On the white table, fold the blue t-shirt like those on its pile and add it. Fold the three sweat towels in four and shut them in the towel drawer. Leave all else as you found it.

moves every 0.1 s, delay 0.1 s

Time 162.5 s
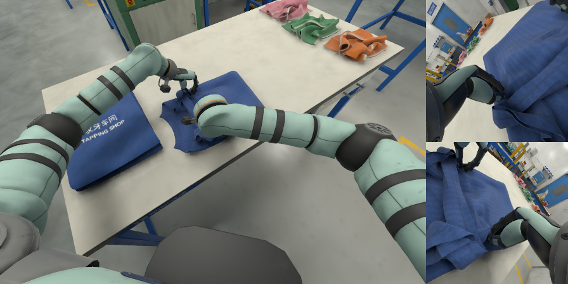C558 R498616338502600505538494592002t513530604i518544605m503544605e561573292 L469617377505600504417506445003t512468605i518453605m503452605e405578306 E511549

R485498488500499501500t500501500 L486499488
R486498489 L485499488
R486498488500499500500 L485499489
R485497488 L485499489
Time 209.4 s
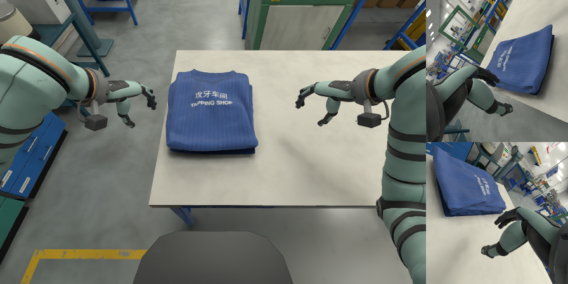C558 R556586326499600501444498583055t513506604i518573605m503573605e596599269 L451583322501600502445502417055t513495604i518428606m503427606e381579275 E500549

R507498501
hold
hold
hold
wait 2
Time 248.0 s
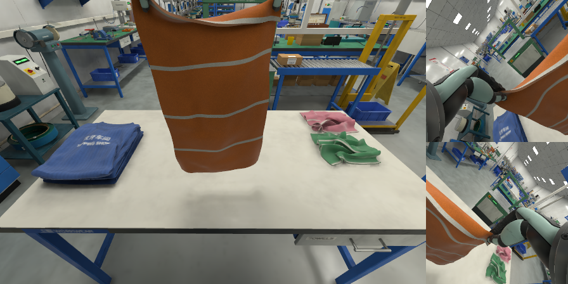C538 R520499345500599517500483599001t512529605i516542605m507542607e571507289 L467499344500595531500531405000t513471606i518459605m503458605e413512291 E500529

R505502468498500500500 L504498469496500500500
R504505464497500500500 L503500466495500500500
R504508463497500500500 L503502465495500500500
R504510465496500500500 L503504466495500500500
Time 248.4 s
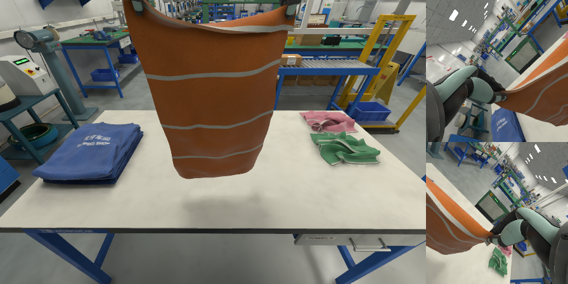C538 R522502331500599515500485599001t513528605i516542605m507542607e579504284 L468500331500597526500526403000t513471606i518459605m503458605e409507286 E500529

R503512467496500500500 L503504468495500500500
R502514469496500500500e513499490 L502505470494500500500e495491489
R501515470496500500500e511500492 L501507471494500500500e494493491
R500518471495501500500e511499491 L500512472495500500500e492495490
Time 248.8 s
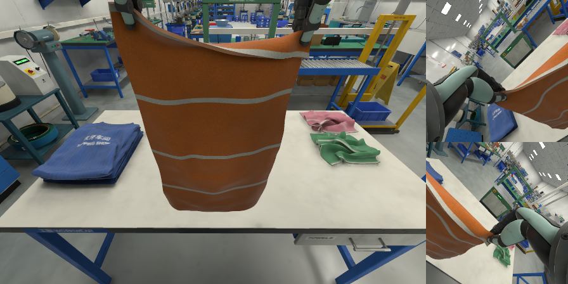C538 R523508317500599510500490599001t513528605i516542605m507542607e587502278 L470503317500598519500519402000t513471606i518459605m503458605e405501280 E500529

R500522471494500500500e511500492 L500519471495500500500e490498491
R500526474494500500500e510505496 L499526474494500500500
R500529480495500500500 L500530480494500500500
R500532489496500500500 L500533489
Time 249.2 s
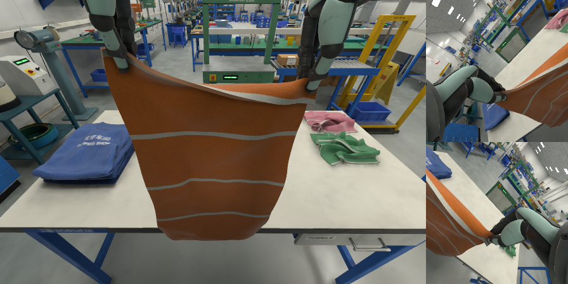C538 R523520306500600503500497600001t513528605i516542605m507542607e592502275 L470513306500599512500512401000t513471606i518459605m503458605e401500276 E500529

R500532496497500500500 L500533496497500500500
R500531499 L500531499
R500528499 L500527499e496515510
R500521498 L500521498
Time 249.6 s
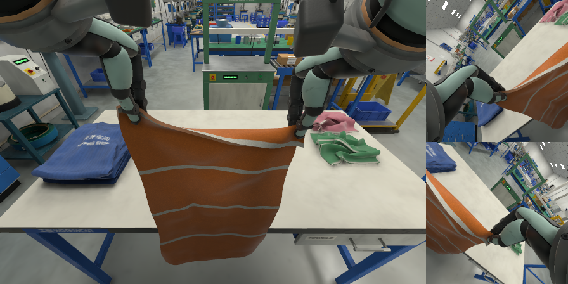C538 R523534304501600500500500600001t513528605i516542605m507542607e595507276 L470528304500600509500509400000t513471606i518459605m503458605e397504277 E500529

R500515498 L500516498
R500507498 L500507498
L500501499
R500499499
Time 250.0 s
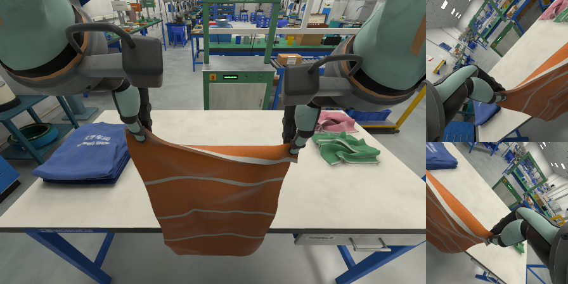C538 R523540304500600500500500600001t512528605i516542605m507542607e596510277 L470535304500600509500509400000t513471606i518459605m503458605e396508279 E500529

hold
hold
hold
R499498499 L499498499
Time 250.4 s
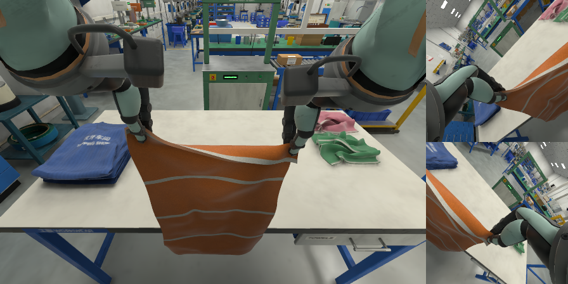C538 R523541304500600500500500600001t512528605i516542605m507542607e596510277 L470535304500600508500508400000t513471606i518459605m503458605e396508280 E500529

hold
hold
hold
E500503
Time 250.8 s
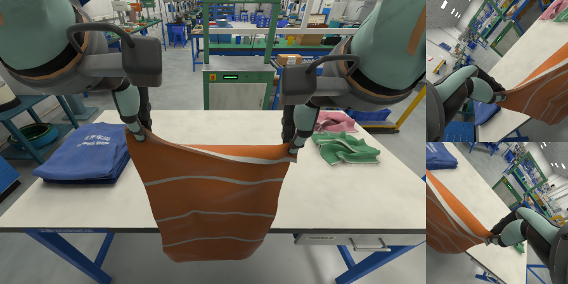C538 R523540304500600500500500600001t513528605i516542605m507542607e596510278 L469535304500600508500508400000t513471606i518459605m503458605e396508280 E500529

E500518
E500543
E500563
E500564
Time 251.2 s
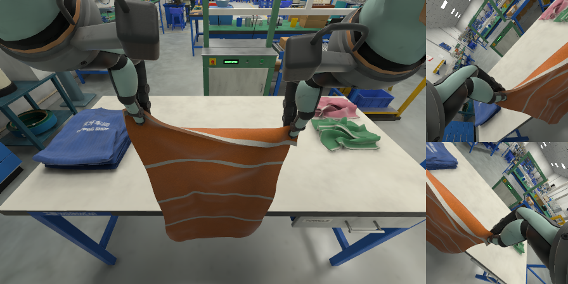C544 R523539305500600500500500600001t513528605i516542605m507542607e596508279 L469533305500600508500508400000t513471606i518459605m503458605e396506281 E500535

E500544
hold
hold
hold
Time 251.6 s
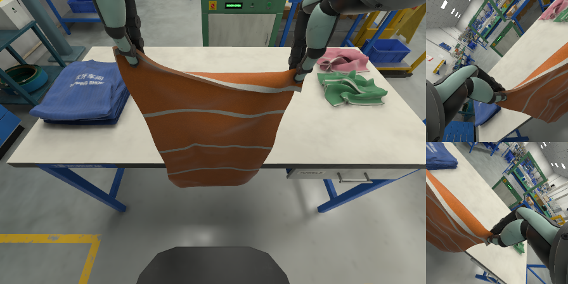C555 R523536308500600500500500600001t513528605i516542605m507542607e596505282 L469530308500600508500508400000t513471606i518459605m503458605e396503283 E500545

hold
hold
hold
hold
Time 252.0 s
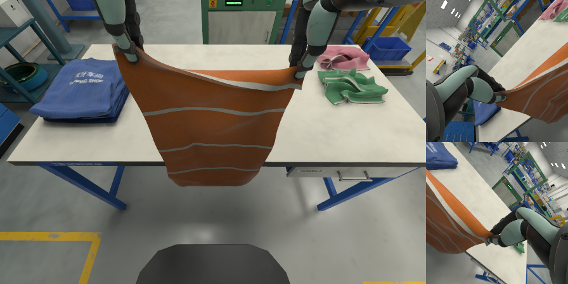C555 R523535308500600500500500600001t513528605i516542605m507542607e596505282 L469529308500600508500508400000t513471606i518459605m503458605e396503283 E500546

R500499504 L500499504
R500499509 L500499509
R500498515 L500499515
R500498519e497512511 L500498519
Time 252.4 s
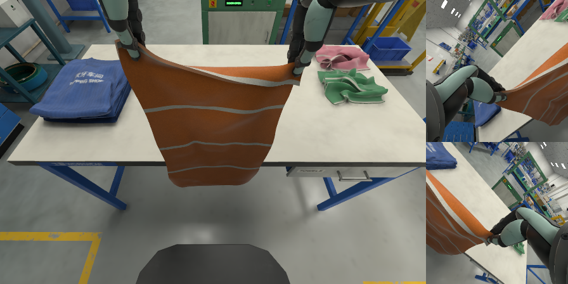C555 R523535311500600500500500600001t512528605i516542605m507542607e596506283 L469530311500600508500508400000t513471606i518459605m503458605e396504284 E500546

R500499522 L500499522499501500500
R500499524 L500499524
R500499525 L500498524500500500500e507514513
R500499524 L500498524
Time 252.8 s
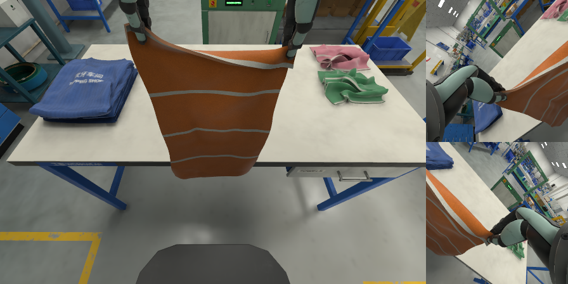C555 R523535322501600499500501600001t513528605i516542605m507542607e594511287 L469530322500600506500506400000t513471606i518459605m503458605e398509288 E500546

R500499524 L500499525500500500500
R499498524 L500499524
R500498524 L500499524500500500500
R500499524 L500499524
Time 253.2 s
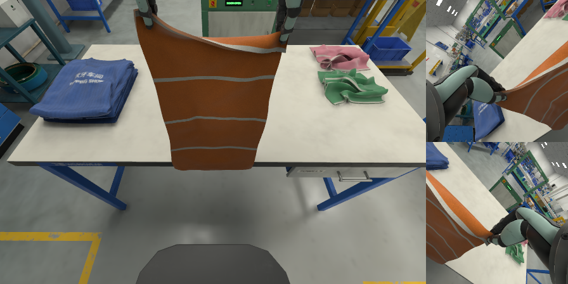C555 R523536333501600499500501600001t513528605i516542605m507542607e592515291 L469530333500600505500505400000t513471606i518459605m503458605e401514293 E500546

R500501524e491515512 L500500523500500500500e509516512
R500503523 L500503524
R500505524 L500505524
R500506524 L500506523
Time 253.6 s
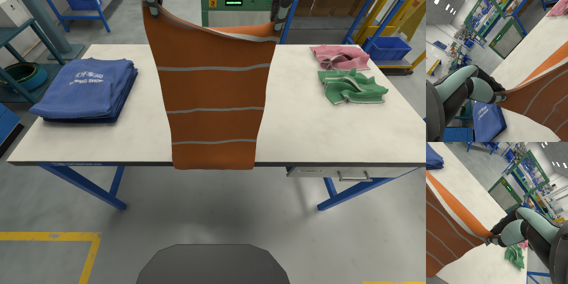C555 R523537345501600499500501600001t513528605i516542605m507542607e588520295 L469531345500600504500504400000t513471606i518459605m503458605e405519297 E500546

R500508523 L500508523
R500509522 L500509523
R500510522 L500510523
R499511522 L500510522
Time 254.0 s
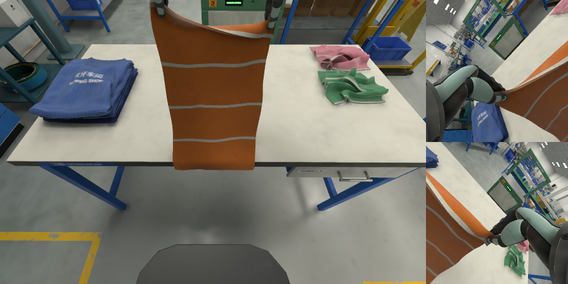C555 R523541356501600499500501600001t513528605i516542605m507542607e584525299 L469535356500600504500504400000t513471606i518459605m503458605e409525301 E500546

R499510521 L500511521
R500511521 L500511520
R500512520 L500512519
R500513519 L500513519
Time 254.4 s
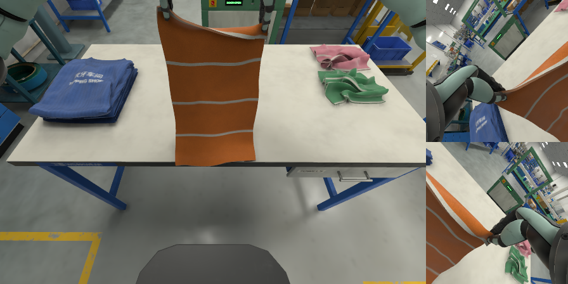C556 R523547366501600499500501600001t513528605i516542605m507542607e580530302 L469541366500600504500504400000t513471606i518459605m503458605e413530303 E500546

R500514518 L500514519
R500515518 L500515518
R500516518 L500516517
R500517517 L500517517
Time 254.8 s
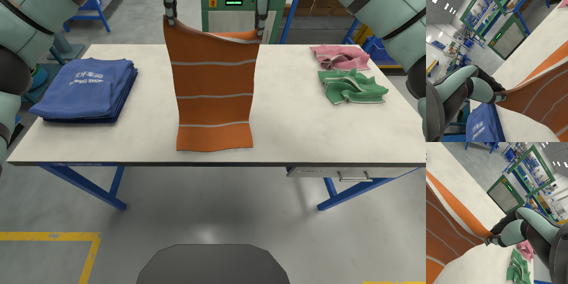C556 R523554375501600499500501600001t513528605i516542605m507542607e576535304 L469548375500600504500504400000t513471606i518459605m503458605e416535305 E500546

R500517517 L500517517
R500517517 L500517516
R499517516 L500517516502500500500
R500517515 L500517516
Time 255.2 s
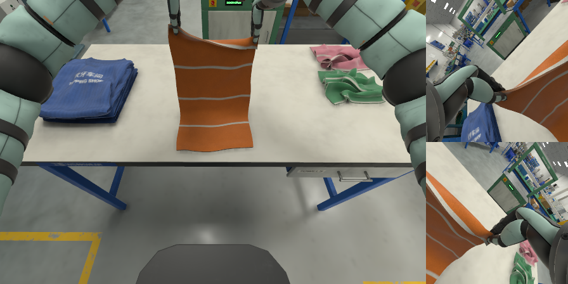C556 R523563383501600499500501600001t513528605i516542605m507542607e571540306 L469557383500600505500505400000t513471606i518459605m503458605e420539307 E500546

R500518515 L500518515502500500500
R500518515 L500518514502500500500
R500517513 L500517513502500500500
R500515511 L500515511
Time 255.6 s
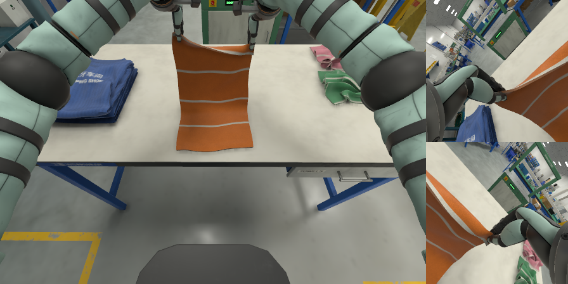C556 R523572391501600499500501600001t513528605i516542605m507542607e565543307 L469565391500600507500507400000t513471606i518459605m503458605e425543307 E500546

R500511508 L500511507502500500500
R499507504 L500507504
R500502501 L500503501
hold
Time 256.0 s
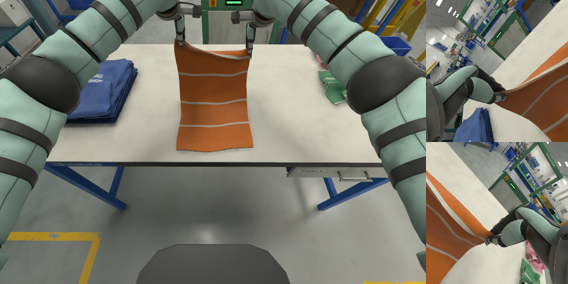C556 R523577395501600500500500600001t513528605i516542605m507542607e561545308 L469571395500600508500508400000t513471606i518459605m503458605e427546308 E500546

hold
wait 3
R500498497500500501500
hold
hold
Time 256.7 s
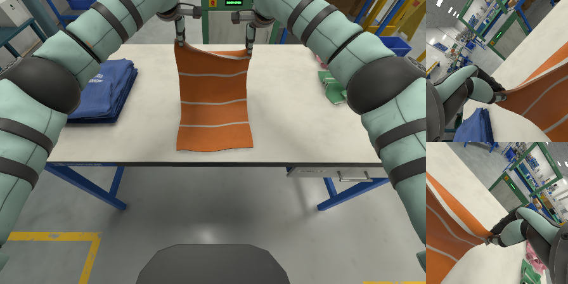C556 R523577395500600500500500600001t513528605i516542605m507542607e561546308 L469571395500600509500509400000t513471606i518459605m503458605e427546308 E500546

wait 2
R500499495 L500499494
R500500491 L500501489501500500500
R500502487501500500500 L499503485502500500500
R500503484502500500500 L499504482502500499500
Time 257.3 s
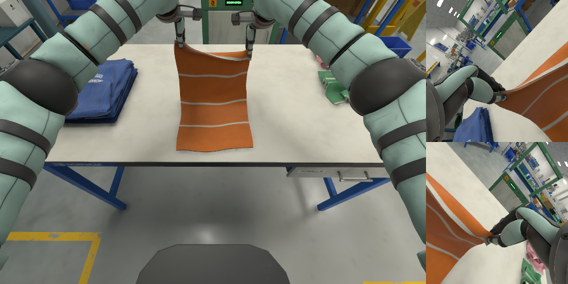C556 R523577393500600500500500600001t513528605i516542605m507542607e563546308 L469571393500600509500509400000t513471606i518459605m503458605e425547307 E500546

R501505483 L500506479502500499500
R500506482501500500500 L500508478502500500500
R500507482502500500500 L499509479503500500500
R500508483503500500500 L500510480504500500500
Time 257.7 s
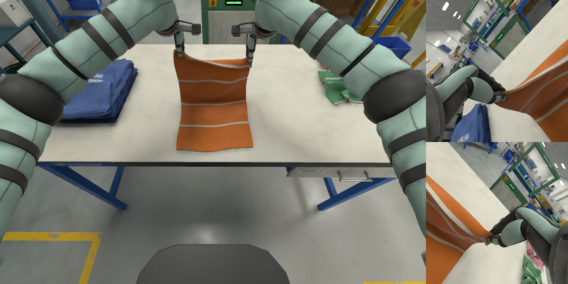C556 R523580387500600503500497600001t513528605i516542605m507542607e571550306 L469575385500599513500513401000t513471606i518459605m503458605e416552305 E500546

R500510484503500500500 L500511480504500500500
R500511485502500500500 L500512480505500500500
R500512485502500500500 L500513481505500500500
R500512485503500500500 L500514482504500500500
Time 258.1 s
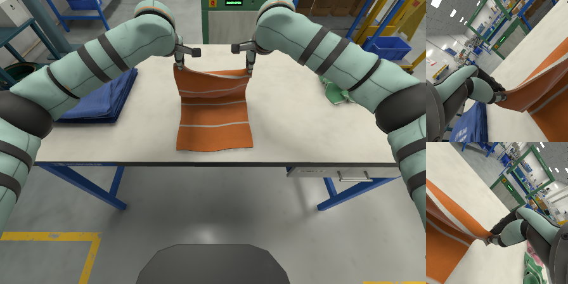C556 R523585380500600508500492600001t512528605i516542605m507542607e578554304 L469580377500598521500521402000t513471606i518459605m503458605e409558302 E500546

R501513485503500500500 L500515482504500500500
R500513485503500500500 L500514482505500500500
R500512485503500500500 L500514481505500500500
R500512484502500500500 L500514482505500500500
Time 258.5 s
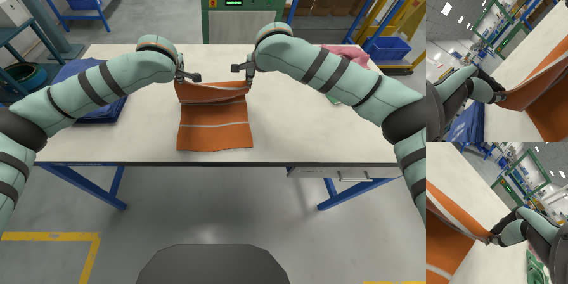C556 R523591374500599513500487599001t512529605i516542605m507542607e583559301 L469587369500596529500529404000t512471606i518459605m503458605e404564299 E500546

R500512484502500500500 L500514482505500500500
R500512485 L500514482504500500500
R500511485501500500500 L500514483504500500500
R500511485502500500500 L500515483504500500500
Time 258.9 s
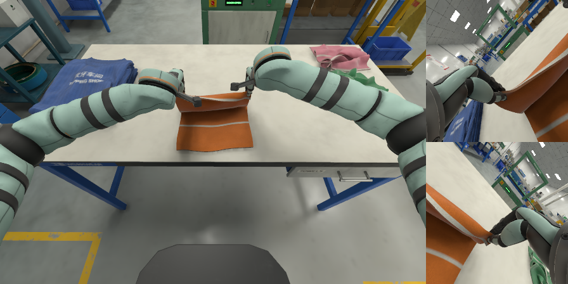C555 R523597368500599516500484599001t512529605i516542605m507542607e587563298 L469594362500593536500536407000t512471606i518459605m503458605e400571295 E500546

R500512484502500500500 L500515482504500500500
R500512484502500500500 L500514482504500500500
R500512485502500500500 L500514483505500500500e496511492
R500512485 L500515483505500500500
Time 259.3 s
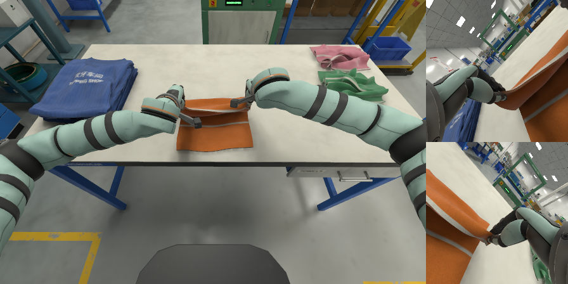C555 R523603361500598519500481598001t512529605i516542605m507542607e590568295 L469601355500591542500542409000t512471606i518459605m503458605e398577291 E500546

R500512485501500500500 L500515483503500500500
R500513485 L500515483502500500500
R500513485 L500515483502500500500
R500513486 L500515484502500501500
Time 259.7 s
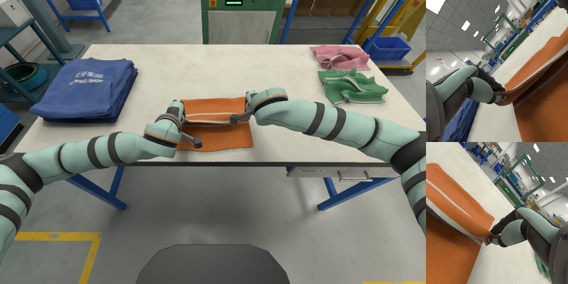C555 R523609355500598521500479598001t512529605i516542605m507542607e592572293 L469608348501588547500547412000t512471606i518459605m503458605e396583287 E500546

R500512487 L500514485502500501500
R499510488 L500512486502500500500e499506494
R500508490 L500509489
R500505493 L500506493
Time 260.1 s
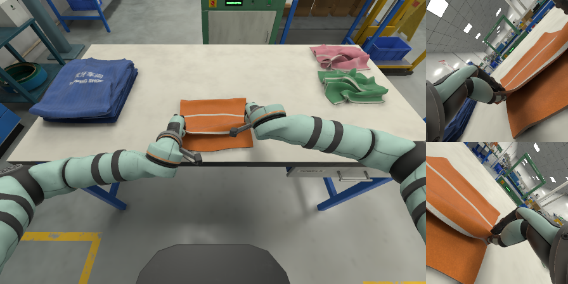C555 R523616350500598521500479598001t512529605i516542605m507542607e593576290 L469615342500587549500549413000t512471606i518459605m503458605e396588283 E500546

R500502496 L500502496
L500499498
hold
hold
hold
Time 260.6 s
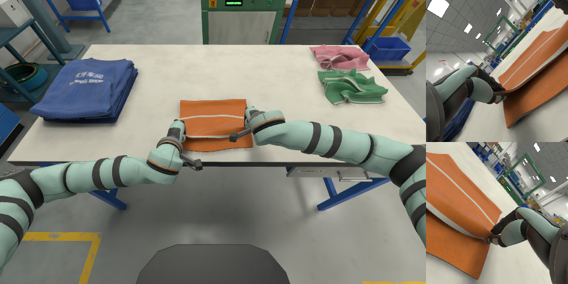C555 R523617348500598521500479598001t512529605i516542605m507542607e593577289 L469617340500587549500549413000t512471606i518459605m503458605e396589282 E500546

hold
R500498500 L500498500
L500498500501500500500
hold
R500499499
hold
L500499499
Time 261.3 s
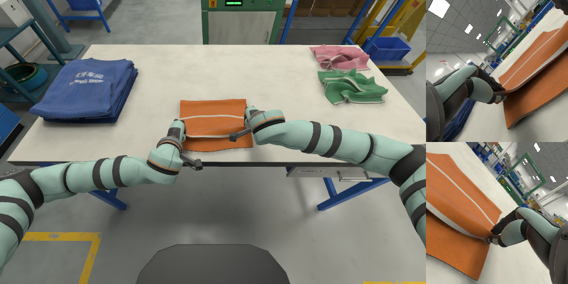C555 R523617348500598521500479598001t512529605i516542605m507542607e593577289 L469617340500587550500550413000t512471606i518459605m503458605e396589282 E500546

R500499498 L500500498
R500500496 L500500496
R501501494499500500500 L500501494
R501502493 L500502493
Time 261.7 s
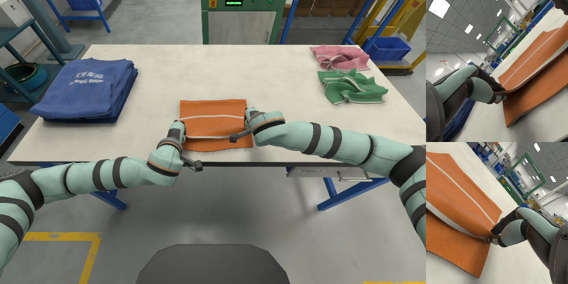C555 R523618347500598520500480598001t512529605i516542605m507542607e593578289 L469617339500586550500550414000t512471606i518459605m503458605e396589281 E500546

R500503492499500500500 L500503492
R500503491 L500503492
R501503492499500500500e502499499 L500503492
R501502493498500500500 L500503492
